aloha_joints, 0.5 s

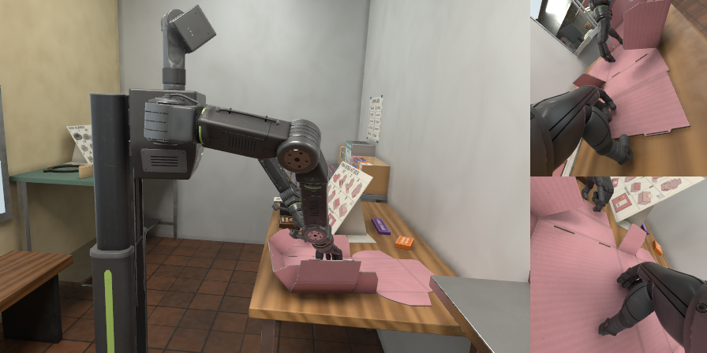R joints 87 12 -144 83 1 -12 109, 513 -22 14, 2 1 -100, 64 77 2, 71, tips 10 -4 104, 18 80 106, 3 79 105, -11 81 102, -23 81 90. L joints 75 49 -129 74 1 27 62, 491 258 2, 6 -12 -99, -39 91 -14, 30, tips 11 -10 91, 13 -68 91, 5 -37 62, -8 -34 56, -18 -33 50. Torso joints 785. Base. Camera 233 -1055 503, 8 98 -19, 100 -7 4
[1.304, 0.854, -2.250, 1.287, 0.019, 0.466, 1.090, 0.37, 0.011, -0.010, 0.091, 0.013, -0.068, 0.091, 0.005, -0.037, 0.062, -0.008, -0.034, 0.056, -0.018, -0.033, 0.050, 1.511, 0.215, -2.507, 1.440, 0.016, -0.208, 1.902, 0.88, 0.010, -0.004, 0.104, 0.018, 0.080, 0.106, 0.003, 0.079, 0.105, -0.011, 0.081, 0.102, -0.023, 0.081, 0.090, 0.785, 0.000, 0.000, 0.000]

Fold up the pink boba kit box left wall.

[1.333, 0.852, -2.266, 1.312, 0.011, 0.464, 1.114, 0.34, 0.015, -0.012, 0.090, 0.013, -0.068, 0.091, 0.005, -0.037, 0.062, -0.008, -0.034, 0.056, -0.018, -0.033, 0.050, 1.470, 0.235, -2.478, 1.420, -0.017, -0.205, 1.893, 0.85, 0.013, -0.001, 0.105, 0.018, 0.080, 0.106, 0.003, 0.080, 0.106, -0.011, 0.081, 0.102, -0.023, 0.082, 0.089, 0.784, 0.000, 0.000, 0.000]
